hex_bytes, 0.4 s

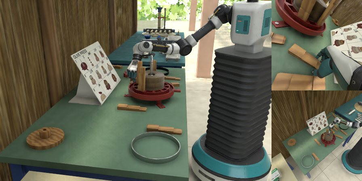R 2 543 1572, 0 100 0, -35 0 -93, 27, tips 15 18 125, 15 76 126, 6 44 74, -10 41 66, -21 39 59. Base. Camera 560, 0 36 93, 100 0 0

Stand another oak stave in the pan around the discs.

80280080A800800800CD88018428008027C0800800800800800800800800800800800800800
